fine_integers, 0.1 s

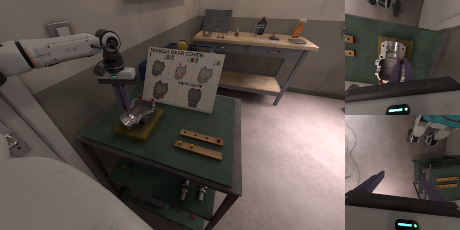R 401 -263 1172, 0 0 -100, 0 100 0, 128. L 426 490 991, -1 0 -100, -53 85 0, 11. Base. Head 34 41. Camera 140 47 1358, 63 43 -65, 56 -83 0
40068,-26345,117173,-10,-31408,-33,12800,42578,48971,99089,8653,-30144,-6,1141,0,0,0,5961,7107

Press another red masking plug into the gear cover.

40058,-26344,117177,-9,-31408,-33,12800,42576,48976,98355,8665,-30178,26,42,0,1,2,5958,7107
